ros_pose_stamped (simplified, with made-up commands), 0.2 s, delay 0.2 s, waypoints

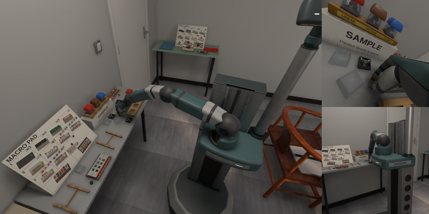R -49 -764 770, 14 -5 -99, -35 -94 0, 2, tips 15 34 124, 16 60 125, 6 43 71. Base. Camera 696 -69 1691, -69 -31 -65, -41 91 1
pose: {position: {x: -0.0489, y: -0.7640, z: 0.7703}, orientation: {x: 0.981, y: -0.178, z: 0.071, w: 0.011}}
gripper: {position: 0.0024}
thumb: {thumb_x: 0.0155, thumb_y: 0.0345, thumb_z: 0.1237}
index: {index_x: 0.0156, index_y: 0.0604, index_z: 0.1246}
middle: {middle_x: 0.0064, middle_y: 0.0435, middle_z: 0.0706}
base: {forward: 0.0000, left: 0.0000, turn_left: 0.000}

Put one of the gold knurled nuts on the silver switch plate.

pose: {position: {x: -0.0489, y: -0.7640, z: 0.8143}, orientation: {x: 0.982, y: -0.177, z: 0.064, w: 0.014}}
gripper: {position: 0.0000}
thumb: {thumb_x: 0.0154, thumb_y: 0.0406, thumb_z: 0.1217}
index: {index_x: 0.0165, index_y: 0.0546, index_z: 0.1228}
middle: {middle_x: 0.0065, middle_y: 0.0435, middle_z: 0.0662}
base: {forward: -0.0004, left: 0.0000, turn_left: 0.000}
